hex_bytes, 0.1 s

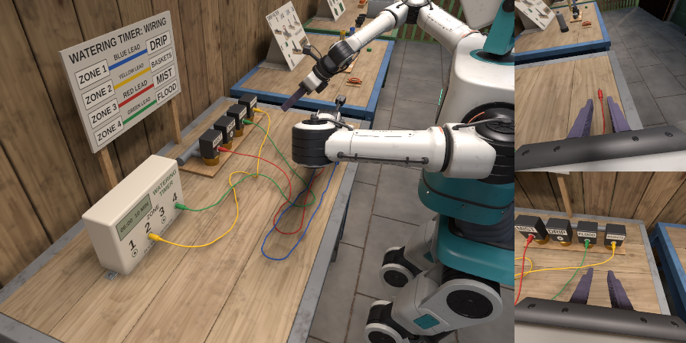R 104 548 1141, -56 78 28, 44 0 90, 34. L 264 637 1041, 28 67 69, 93 0 -38, 34. Base. Camera 691, 0 59 81, 100 1 0

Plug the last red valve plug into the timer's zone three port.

800800800800800800BC08138078618148007EDBCD800800800
